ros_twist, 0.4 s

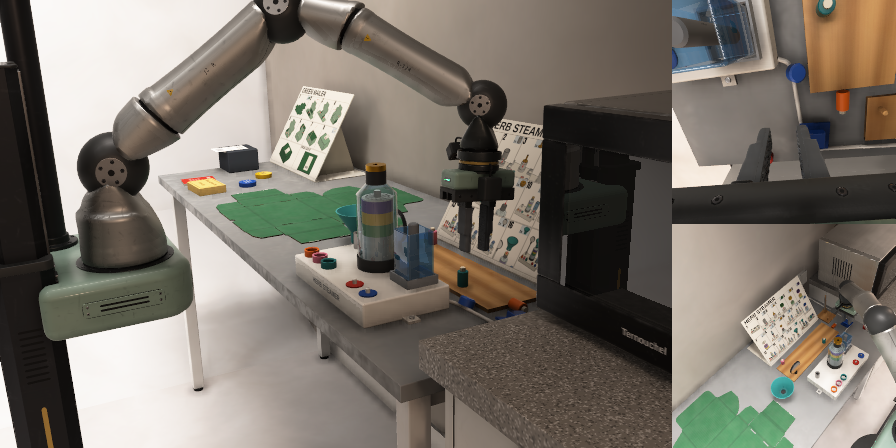R 545 -321 132, -9 -6 -99, 99 -7 -9, 24. Base. Camera -117 -1217 491, 40 87 -28, 90 -43 -4

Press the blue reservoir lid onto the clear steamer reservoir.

twist: {linear: {x: 0.081, y: -0.150, z: -0.113}, angular: {x: 0.06, y: 0.15, z: -0.12}}
gripper: {position: 0.024}
cmd_vel: {linear: {x: 0.000, y: 0.000}, angular: {z: 0.000}}
